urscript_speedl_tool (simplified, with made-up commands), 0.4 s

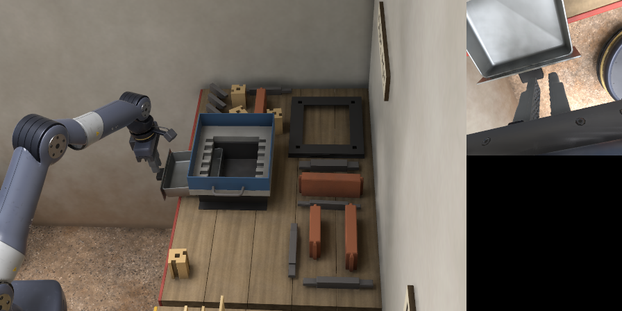R -328 1382 1404, 10 99 3, -10 4 -99, 15. Base. Camera 1465, -6 69 72, 100 8 0

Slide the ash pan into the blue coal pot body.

speedl(in_tool([-0.075, -0.057, 0.083, -0.07, -0.05, 0.00]), a=5)
rq_move(221)
set_base([0.000, 0.000, 0.000])
